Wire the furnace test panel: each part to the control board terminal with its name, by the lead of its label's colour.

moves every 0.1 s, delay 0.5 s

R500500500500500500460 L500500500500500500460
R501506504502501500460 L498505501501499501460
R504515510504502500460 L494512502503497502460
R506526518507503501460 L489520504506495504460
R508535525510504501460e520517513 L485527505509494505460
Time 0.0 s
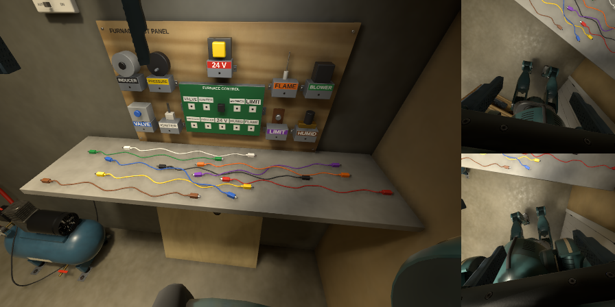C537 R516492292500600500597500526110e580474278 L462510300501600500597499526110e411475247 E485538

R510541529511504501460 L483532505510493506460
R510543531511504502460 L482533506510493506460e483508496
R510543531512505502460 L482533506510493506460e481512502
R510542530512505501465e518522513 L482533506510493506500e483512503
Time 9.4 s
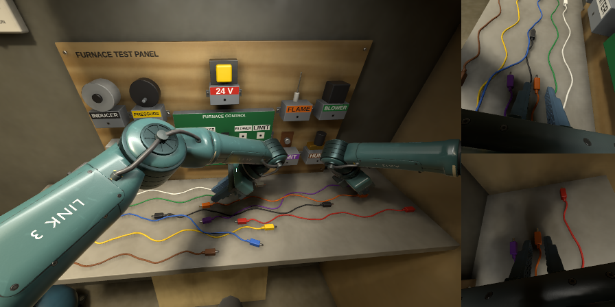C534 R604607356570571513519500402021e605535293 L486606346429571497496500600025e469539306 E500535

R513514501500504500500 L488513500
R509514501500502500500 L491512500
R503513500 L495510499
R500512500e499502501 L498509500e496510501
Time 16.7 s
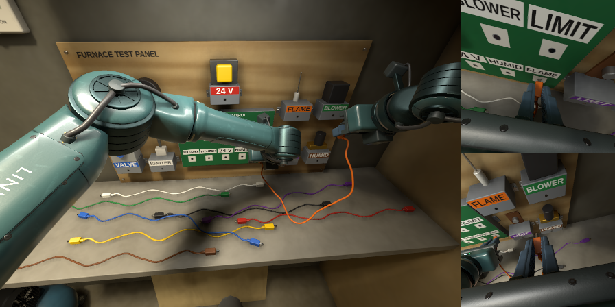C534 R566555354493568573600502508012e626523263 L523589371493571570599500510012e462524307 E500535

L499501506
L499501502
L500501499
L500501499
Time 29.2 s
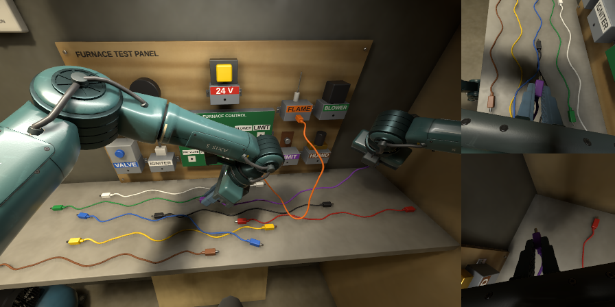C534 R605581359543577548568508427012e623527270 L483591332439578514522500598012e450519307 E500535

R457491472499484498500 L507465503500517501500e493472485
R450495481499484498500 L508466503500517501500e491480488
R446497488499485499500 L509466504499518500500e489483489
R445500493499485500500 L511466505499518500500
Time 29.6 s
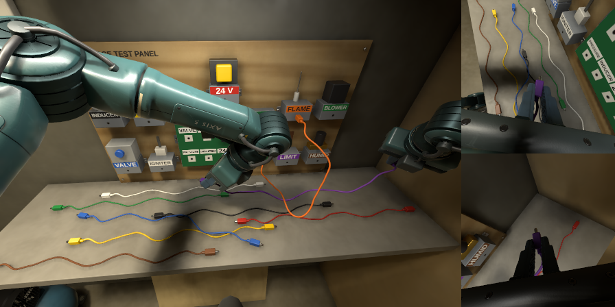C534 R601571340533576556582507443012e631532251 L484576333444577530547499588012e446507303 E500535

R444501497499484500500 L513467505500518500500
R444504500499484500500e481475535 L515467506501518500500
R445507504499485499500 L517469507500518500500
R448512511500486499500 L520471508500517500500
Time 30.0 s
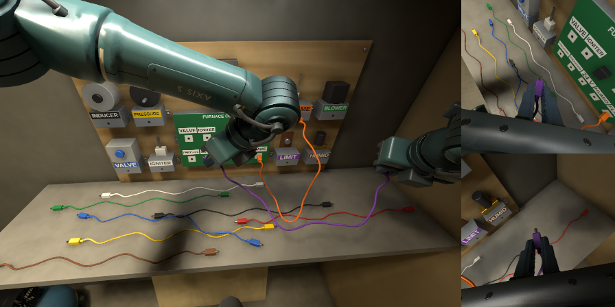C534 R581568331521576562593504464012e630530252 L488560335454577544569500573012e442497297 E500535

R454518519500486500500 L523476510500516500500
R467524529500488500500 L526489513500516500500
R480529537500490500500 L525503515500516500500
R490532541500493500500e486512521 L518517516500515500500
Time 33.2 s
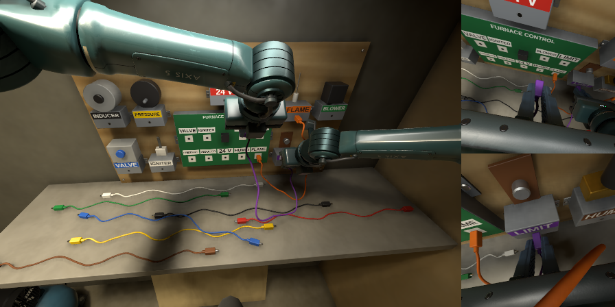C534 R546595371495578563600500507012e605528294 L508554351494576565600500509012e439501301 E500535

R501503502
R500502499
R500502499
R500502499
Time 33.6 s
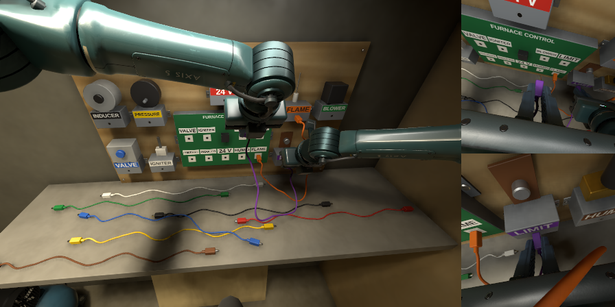C534 R547595371495578563600500507012e605528293 L508554351494576564600500509012e439501300 E500535

hold
hold
hold
R501502498499500500510
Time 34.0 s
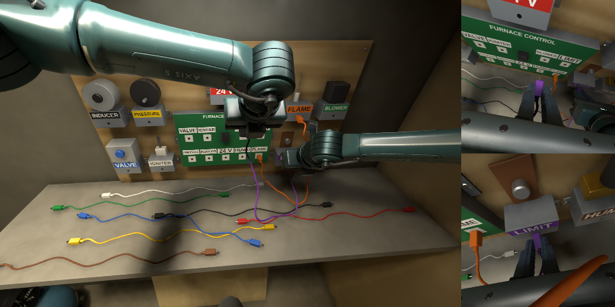C534 R547595369495576565600500507012e607528291 L508555350494577564600500509012e439500299 E500535

R501502498499500500508
hold
hold
R500497495e501495498 L500498498
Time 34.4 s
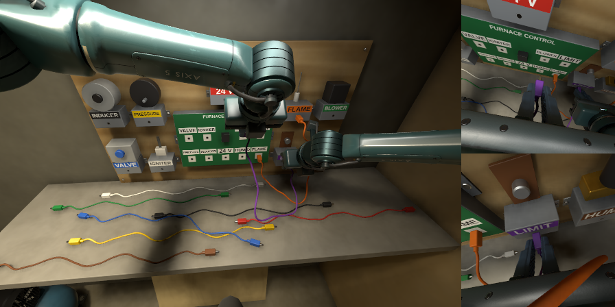C534 R547595370495576565600500507012e607528291 L508554350494577564600500509012e439500299 E500535

R501493486e504492494 L501494494
R502485475 L501488490
R502476467 L503482488
R502469463 L505477488
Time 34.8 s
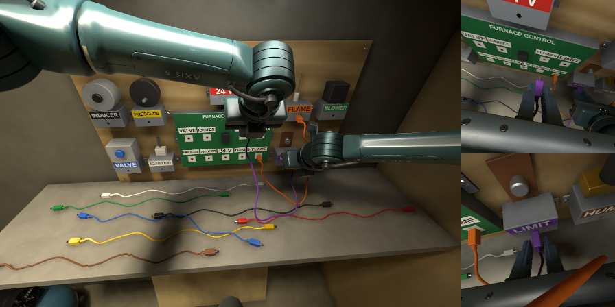C534 R547596369495576564600500507020e607529291 L508554350494577564600500509012e439500299 E500535

R502465463 L507476490499500500500
R503463465500500499500 L511478493
R504461466 L515483497
R507460468500502500500 L518493503
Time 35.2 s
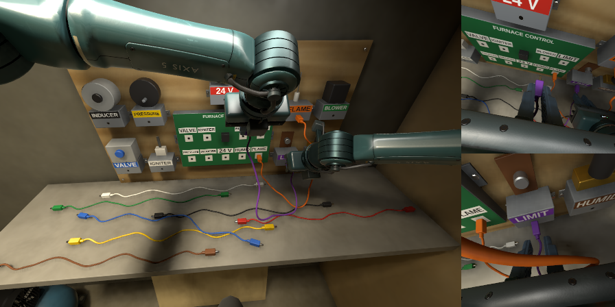C534 R548589359495576564600500507020e612525285 L509550347494576564600500509012e439498298 E500535

R513461470501505500500e513489472 L518506508
R521463473501507499500 L516517512
R530464478501509499500 L512522514
R539470486502511499500 L510524514
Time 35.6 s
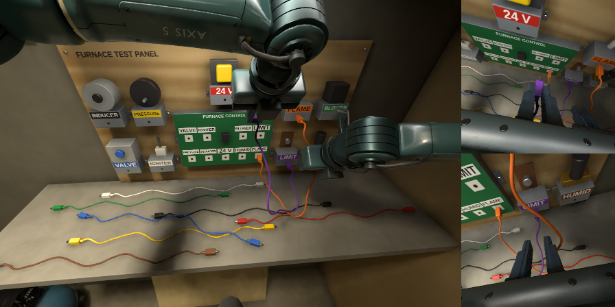C534 R549573343496576564600500507020e618520275 L514540343495577563600500509012e443494295 E500535

R547478494502513499500 L507525514
R551491501502514500500 L506526515
R549507506502513500500 L504527516
R540524508502512499500 L504526516
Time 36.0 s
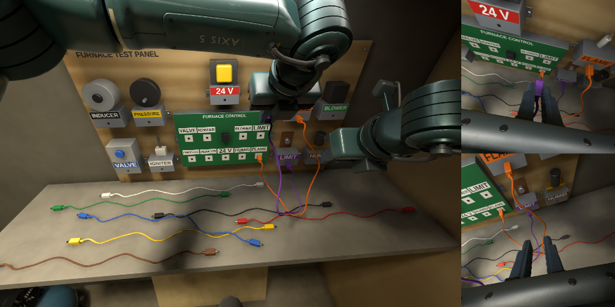C534 R558557331502575566600500497020e625518262 L520546348494577563600500509012e450498298 E500535

R526538508502511499500 L502524515
R513544507502509499500 L501522514
R506544507501507500500e499501506 L500520514
R502537506501505500500e499498508 L499516511
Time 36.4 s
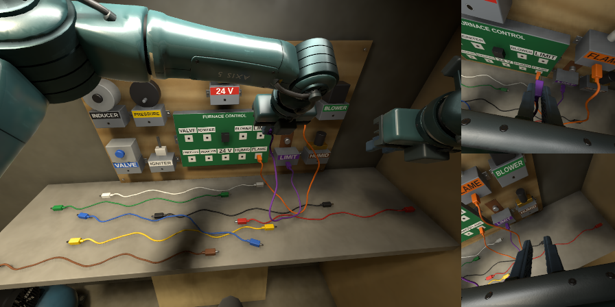C534 R578553331515573567598500479020e631527250 L523557355494577563600500509012e454505301 E500535

R501526504e499503507 L499511509
R500517501e500504503 L500507505
R500507500e501503500
hold
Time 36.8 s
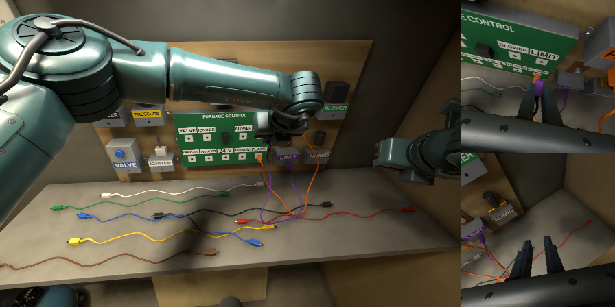C534 R586571334525571565594499465020e631532250 L524567361494577563600500509012e457511303 E500535

hold
hold
hold
L498499507501500500500
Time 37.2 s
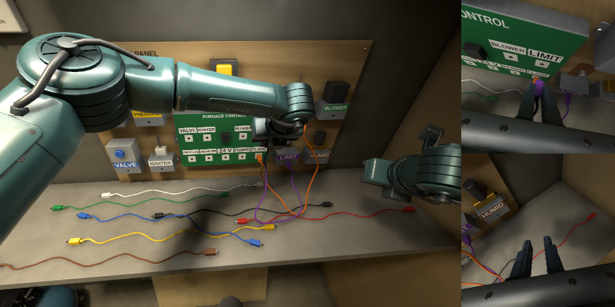C534 R587579335527571566593499463020e631533252 L524571364494577563600500509012e457514304 E500535

L497498513502500500500
L498500513
L499501510
L499501510
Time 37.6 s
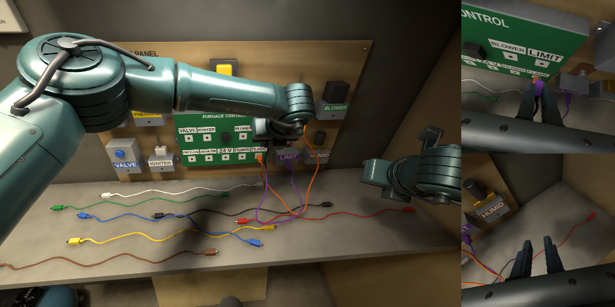C534 R587579335526571566593499463020e631533252 L524571364495577563600500509012e457514304 E500535

L499500510
L498500512
L498500515
L498500514
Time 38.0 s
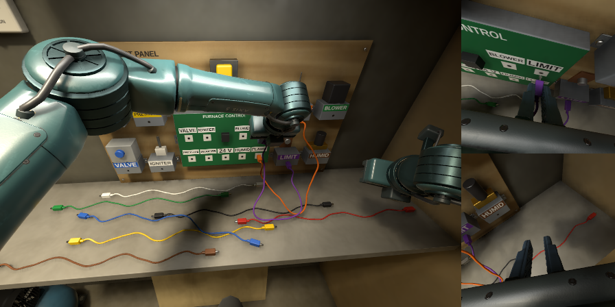C534 R587579335526571566593499463020e631533252 L523571369494576565600500509012e458515305 E500535

L498500510502500500500
hold
hold
L499500504
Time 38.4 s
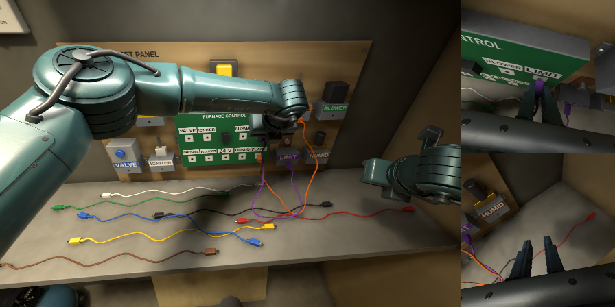C534 R587579335526571566593499463020e631533253 L523571372494577564600500509012e459517306 E500535

L500500499
L500500498
R500500500
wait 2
L500500498500500500510
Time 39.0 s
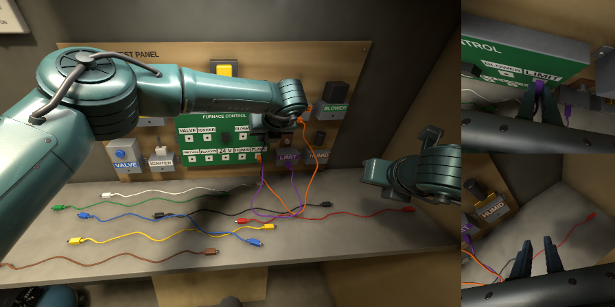C534 R587579335526571566593499463020e631533252 L523571372494576564600500509012e458516305 E500535

L500500498500500500508
hold
hold
R497498500 L500498494
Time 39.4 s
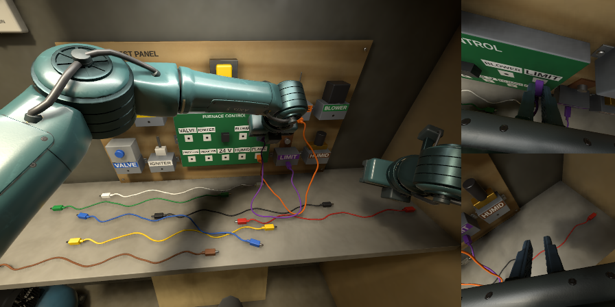C534 R587579335526571566593499463020e631533252 L522571372494576565600500509012e458516305 E500535

R492495500 L501496484
R485492500 L502493472
R478491500 L502490462e495478492
R473492501499500501500 L494490459500498500500e490477492
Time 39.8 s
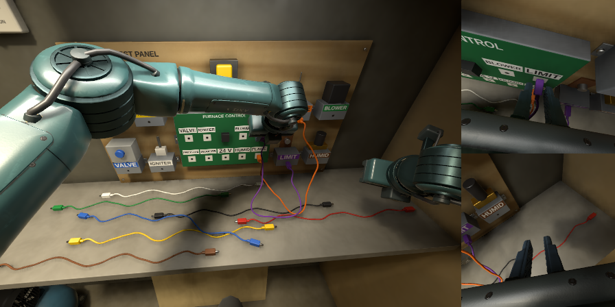C534 R587579335526571566593499463020e631533252 L522571371494576565600500509020e458516305 E500535

R469493501 L480493461500495500500e482480494
R467496502 L466498469499492500500
R467498502 L455503479499489500500
R468499502 L449506485500487501500
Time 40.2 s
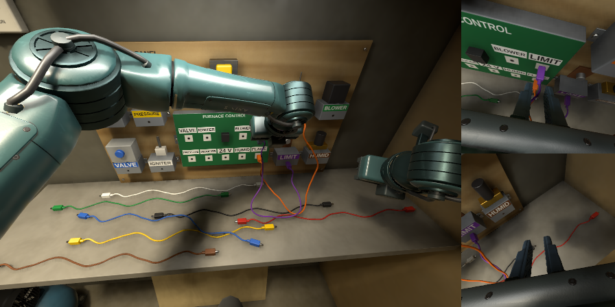C534 R580576335527571566593499463020e629529258 L523568360495575565600500508020e456510303 E500535

R469500502 L447507488500486501500
R469500502 L446508490500484501500
R468501503 L446508492500483501500
R468502503500501501500e470490526 L446508492500483501500
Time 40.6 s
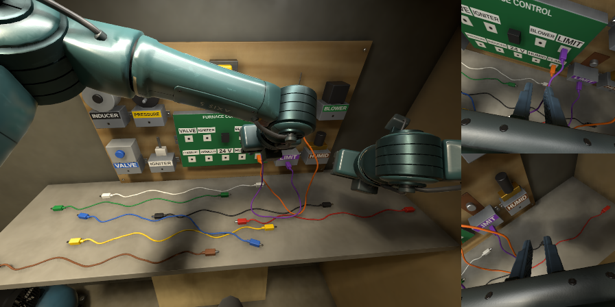C534 R566574336527571565593499463020e621522272 L510567346488576564598500519020e446503301 E500535

R469503503499502501500 L446508492501482501500e474498493
R470503504499504501500 L447508493501482501500e475498493
R470504504500507502500 L448508493500482501500
R470505504500508502500 L448508494500482501500
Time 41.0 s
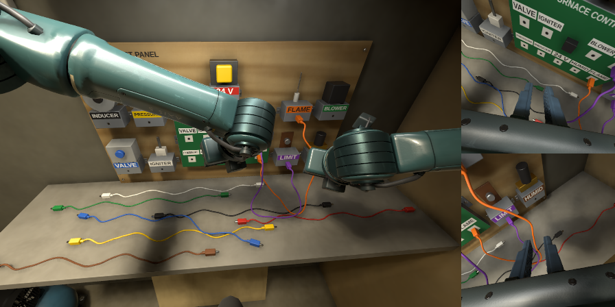C534 R552574337527571565593499463020e609517285 L487570341472575560591501541020e433501299 E500535

R470506504499508502500 L448508494500482501500
R471505505499509502500 L449508494501482501500
R471506505500510502500 L449508494501482502500
R471507505500510502512 L448509494500483501500
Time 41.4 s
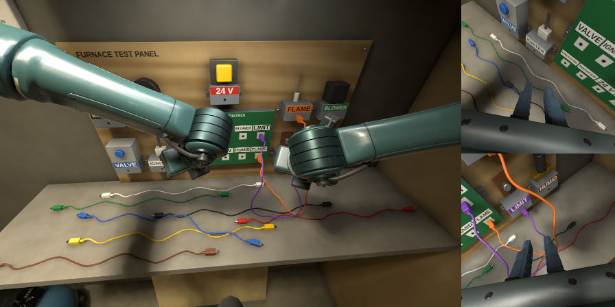C534 R539575339530571563590501456020e594514296 L463573338456574551577501564020e420501296 E500535

R471508506499510502500 L448509494500483501500e473506487
R471509506499511502500 L448508495501483501500e475506486
R472510507500511502500 L448508495501483501500e475507485
R473511508500511502500 L448509495500483501500e472516486
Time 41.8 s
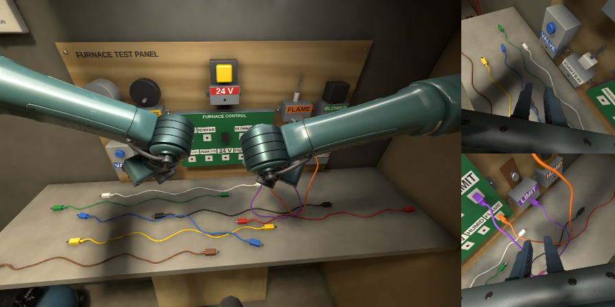C534 R526577341537573558583503444020e578516304 L441577335443573538557501582020e408504293 E500535

R473512508500510502500 L449509496500484501500e470522485
R474513508500510502500 L449509497501485501500e473521484
R475514509500510502500 L450509497501486501500e475524484
R476516510500510502500 L450510498500488501500e477522483
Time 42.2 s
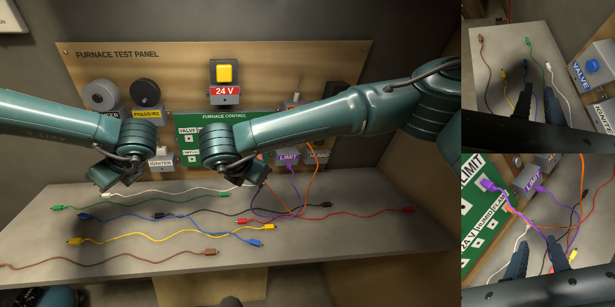C534 R513581343544574551572505431032e562520308 L418581333434572523534501594020e396507286 E500535

R478518511499509502500 L450511500500490501500e479523483
R480520512499508502500 L456514507501493501500e485524489
R483524512500508501500 L464521516e495522501
R487525511500506501500 L476526519500499501500e501520508
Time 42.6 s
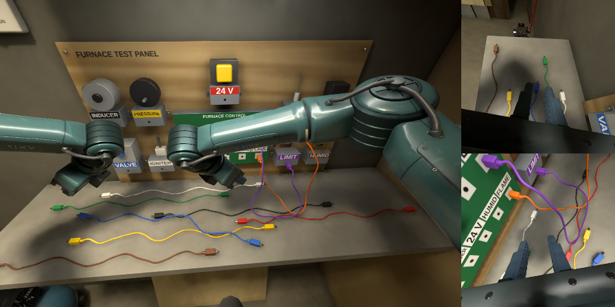C534 R501587347549575544560507420032e546527309 L395585332430571507511500599020e384517279 E500535

R492523509501504501500 L488530516e504519511
R496519506 L497529510e505517511
R498514503 L500523506e505511509
R499509502500500500500 L501515503
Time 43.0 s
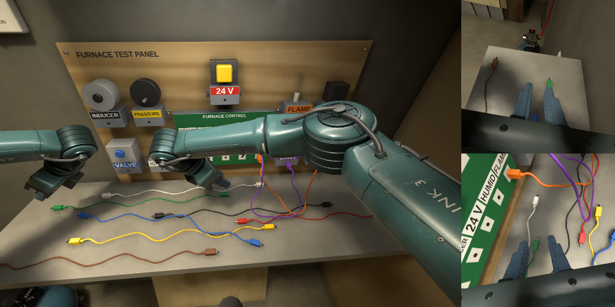C534 R492596352553577536549507413032e533536308 L375592335429571499499500600020e378527275 E500535

R499504501 L501507501
hold
hold
R505505502500499500500 L496505506500501499500
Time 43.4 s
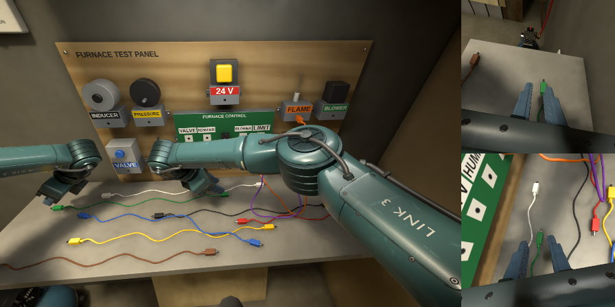C534 R490604354553577535545509411032e527542306 L372604340429570499499500600020e380534280 E500535

R509510503500498500500 L492510512e503509505
R512514505500498500500 L489514510e501515503
R512515506 L487515505
R508514505 L490515501
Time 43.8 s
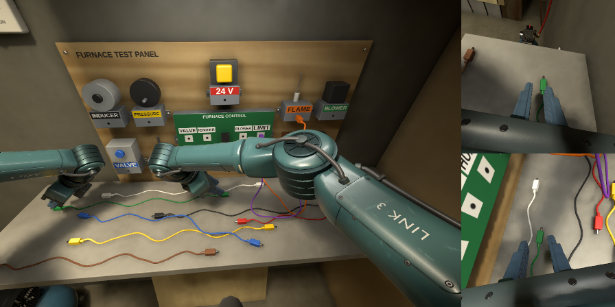C534 R489605355553577535545509411032e526543306 L372605340429570499499500600020e380534280 E500535

R502513503 L496513501
R500513501 L499512501
R500511500 L500511500
R500507500
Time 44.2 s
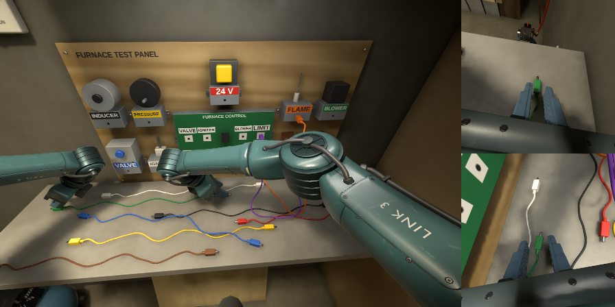C534 R494611357553577536547509412032e530545307 L367611344430571499499500600020e381539281 E500535

L500502500
L500502500
R499505500499500501468 L500502500500501500480
hold
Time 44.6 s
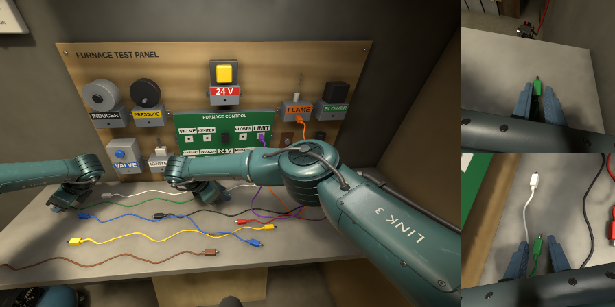C534 R495615358553577536547509412032e530548307 L366617344430571500500500600020e381542283 E500535

hold
hold
R499504503
hold
hold
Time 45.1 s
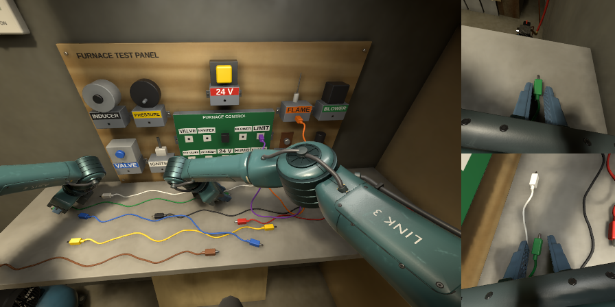C534 R495616357554577535547507412024e529549307 L366617344429571501500499600014e381542283 E500535

hold
R499494502501499501500 L500491500499501499500
R500482502 L502477501499503499500
R502467500 L507462501500505500500
R503457497 L514454500500508500500
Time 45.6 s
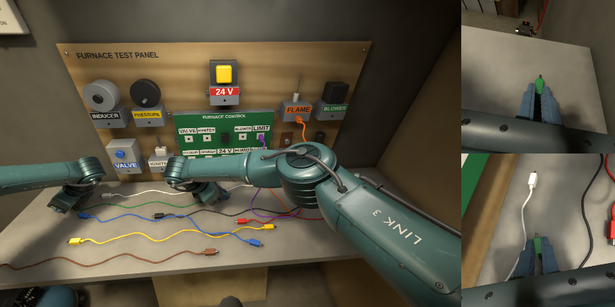C534 R495616357553577535547508412012e529549307 L366617344429571501501499600012e381542283 E500535

R503453497500496500500 L525455501500511500500
R506454496500492500500 L535461502500512500500
R510454495500490499500 L542468503500513500500
R512455495499488499500 L547473504500514500500e508484507
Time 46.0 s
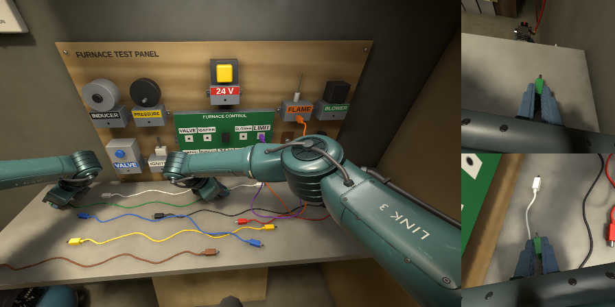C534 R495608357552577536548509412012e532543307 L368608344430571504505500600012e379538279 E500535

R516456495499486499500 L550477503499514500500
R520458495500485499500 L552480503499515500500
R523460495500485499500 L552482504500516500500
R526462495500485499500 L553484505500516500500
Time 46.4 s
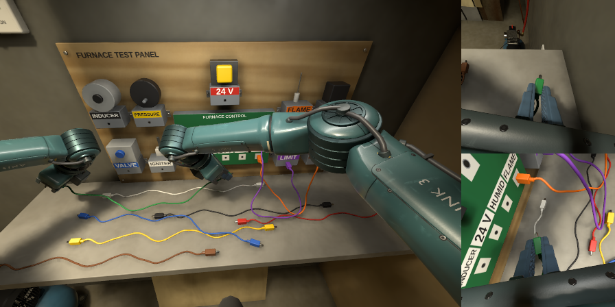C534 R498588355549577541556509418012e541529309 L382590345432571517524499597012e377531276 E500535

R529464496500484499500 L554486505500516500500
R533467498499484499500 L555487504500516499500
R535469498499483498500 L554488504500517499500
R536471498500483498500 L554489505500517500500
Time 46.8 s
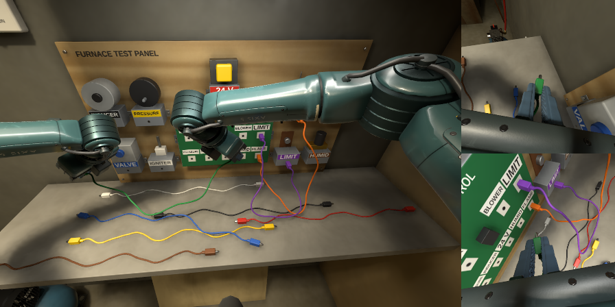C534 R506569353539577551573507432012e557516307 L405580346437571532546500589012e383525282 E500535

R538474500500484499500 L555489505500516500500e528488518
R541476501500484499500 L556490505500517500500e528487516
R543479502500484498500 L556491505500517499500
R543482503500484498500 L556492505500516499500
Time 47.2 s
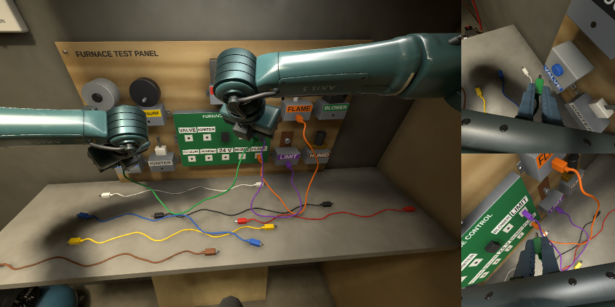C534 R520554352527577558588505453012e579508300 L429574348447571547566500575012e391521289 E500535

R544486504500485498500 L556493506500516500500
R546490505499486498500 L556494506500516500500
R546496508499487498500 L556495506500515500500
R545502510500489499500 L556496507500515499500
